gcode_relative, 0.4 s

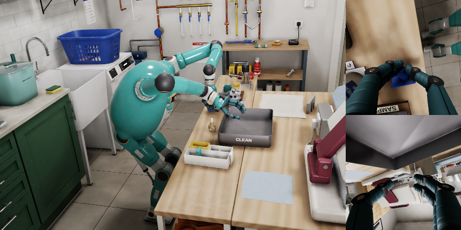R 602 -273 146, 87 -20 -45, 33 91 24, 43, tips 0 -31 145, 12 30 147, -12 29 146. L 386 42 37, 1 -15 -99, -96 28 -5, 6, tips 0 11 144, 12 -8 144, -12 -17 147. Base. Camera 773 -1924 899, -28 87 -41, 96 27 -8

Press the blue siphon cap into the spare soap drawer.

T1 G91 G1 X-2.2 Y1.9 Z1.5 A0.5 B-0.1 C0.0 S42.5
T1 M100 (thumb) 0.0 1.0 0.0
T2 G91 G1 X0.4 Y-0.6 Z6.5 A0.0 B0.0 C0.0 S0.0
T2 M100 (index) 0.0 0.1 0.3
T2 M100 (middle) 0.0 2.0 -0.1
